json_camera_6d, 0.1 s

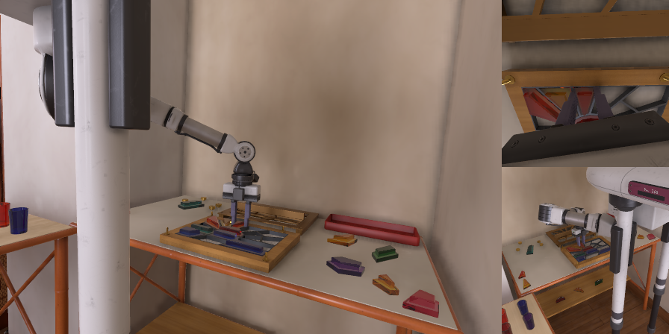R -34 174 888, -6 99 10, 97 8 -24, 30. Base. Camera 297, 6 -99 -10
{"arm": {"position": [-0.034, 0.174, 0.888], "rotation": [0.243, -0.082, 0.967, 0.968, 0.079, -0.237], "gripper": 0.030}, "base": [0.000, 0.000, 0.000]}

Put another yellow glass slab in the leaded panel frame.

{"arm": {"position": [-0.033, 0.167, 0.886], "rotation": [0.243, -0.082, 0.967, 0.968, 0.079, -0.236], "gripper": 0.038}, "base": [0.000, 0.000, 0.000]}
